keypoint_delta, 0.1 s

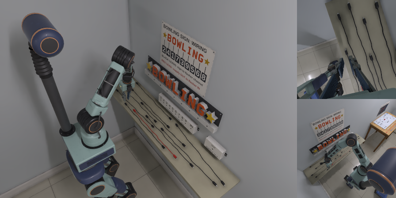R -157 1113 1197, -9 99 14, 86 1 51, 22. Base. Camera 1205, 0 68 73, 100 -1 0

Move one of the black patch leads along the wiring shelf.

R496527506500500500498500503
